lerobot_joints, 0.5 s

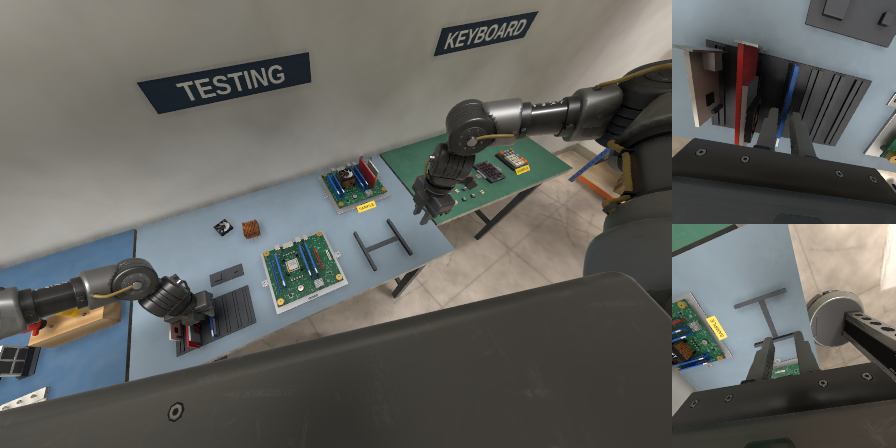R joints 97 50 -115 117 -71 -5 58, 442 -339 268, 0 0 -100, -99 -13 0, 28. L joints 56 54 -104 106 -54 -30 -33, 347 359 60, 0 0 -100, 20 -98 0, 18. Torso joints 930. Base. Camera 119 -14 813, 53 -11 -84, -20 -98 0
{"right_j1.pos": 96.6, "right_j2.pos": 49.9, "right_j3.pos": -114.6, "right_j4.pos": 117.1, "right_j5.pos": -70.5, "right_j6.pos": -4.8, "right_j7.pos": 58.1, "right_grip.pos": 26, "left_j1.pos": 56.1, "left_j2.pos": 53.6, "left_j3.pos": -103.8, "left_j4.pos": 106.2, "left_j5.pos": -53.5, "left_j6.pos": -29.7, "left_j7.pos": -33.3, "left_grip.pos": 16, "t1.pos": 930.5, "forward.pos": 0.0, "left.pos": 0.0, "turn_left.pos": 0.0}

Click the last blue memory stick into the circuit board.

{"right_j1.pos": 96.5, "right_j2.pos": 49.8, "right_j3.pos": -114.6, "right_j4.pos": 117.1, "right_j5.pos": -70.5, "right_j6.pos": -4.8, "right_j7.pos": 58.1, "right_grip.pos": 26, "left_j1.pos": 54.8, "left_j2.pos": 52.5, "left_j3.pos": -103.9, "left_j4.pos": 104.5, "left_j5.pos": -52.4, "left_j6.pos": -30.4, "left_j7.pos": -33.5, "left_grip.pos": 16, "t1.pos": 930.5, "forward.pos": 0.1, "left.pos": 0.0, "turn_left.pos": 0.0}
